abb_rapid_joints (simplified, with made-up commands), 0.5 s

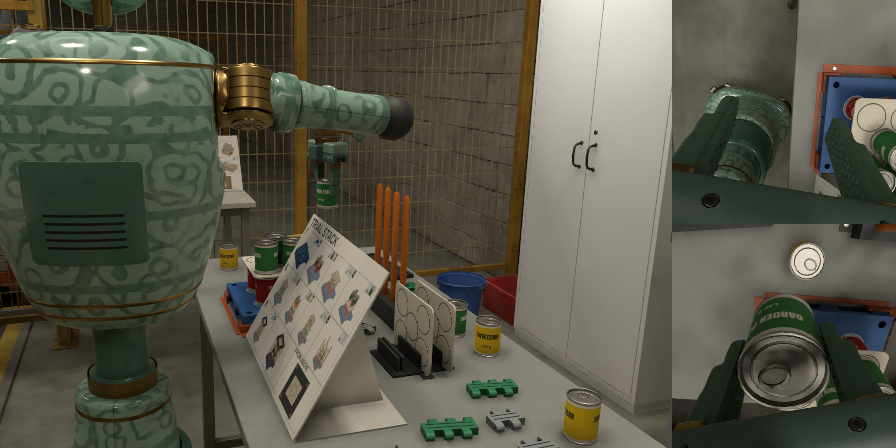R joints 68 71 -65 100 120 -113 -56, 424 -423 272, 0 0 -100, -87 -50 0, 52. L joints 109 2 -98 102 123 -98 -48, 367 -62 354, 21 0 -98, 4 -100 0, 66. Torso joints 481. Base. Camera -1150 -276 563, 97 -10 -23, -10 -99 1
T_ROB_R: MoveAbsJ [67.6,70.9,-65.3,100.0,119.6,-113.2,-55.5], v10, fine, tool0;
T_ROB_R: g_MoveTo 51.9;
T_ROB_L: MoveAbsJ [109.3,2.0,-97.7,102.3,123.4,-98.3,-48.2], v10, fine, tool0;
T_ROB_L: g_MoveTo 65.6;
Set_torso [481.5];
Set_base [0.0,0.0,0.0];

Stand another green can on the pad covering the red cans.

T_ROB_R: MoveAbsJ [67.5,69.2,-67.8,120.6,120.1,-114.4,-43.6], v300, fine, tool0;
T_ROB_R: g_MoveTo 40.4;
